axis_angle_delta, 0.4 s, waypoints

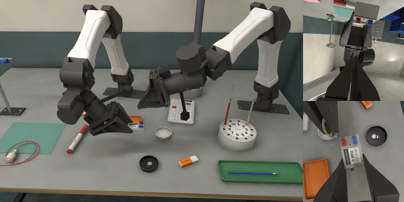R 394 -178 99, -7 58 -81, 99 16 3, 34. L 380 -141 175, 15 -94 -31, 99 15 4, 4. Camera 939 4 589, -81 -17 -57, -19 98 -1

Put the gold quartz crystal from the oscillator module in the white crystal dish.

right position: 0.0 -0.2 -0.2; rotation: -0.99 -0.11 0.10 0.9; gripper: 2.4
left position: 0.0 -0.2 1.7; rotation: -0.64 -0.71 -0.30 2.5; gripper: 0.2
